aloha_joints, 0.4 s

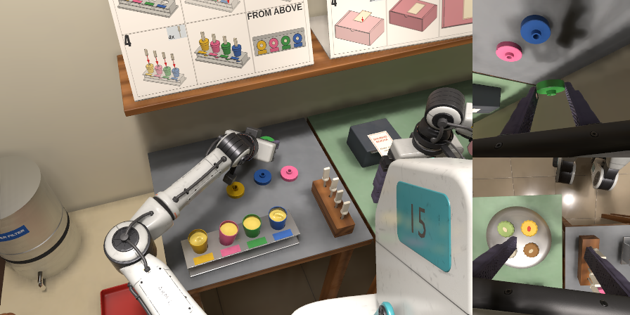R joints 122 40 -96 100 -63 100 -119, 422 -177 169, 0 0 -100, 0 100 0, 128. L joints 95 39 -91 88 75 -46 26, 684 109 107, 66 -39 -64, 51 86 1, 51. Torso joints 209. Base. Camera -87 225 932, 66 -2 -75, -9 -99 -5
[1.666, 0.685, -1.582, 1.537, 1.301, -0.807, 0.446, 0.40, 2.131, 0.697, -1.674, 1.737, -1.102, 1.753, -2.080, 1.00, 0.209, 0.000, 0.000, 0.000]

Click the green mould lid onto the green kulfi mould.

[1.690, 0.919, -1.503, 1.727, 1.676, -0.903, -0.007, 0.32, 2.135, 0.695, -1.672, 1.732, -1.099, 1.757, -2.081, 1.00, 0.207, 0.000, 0.000, 0.000]
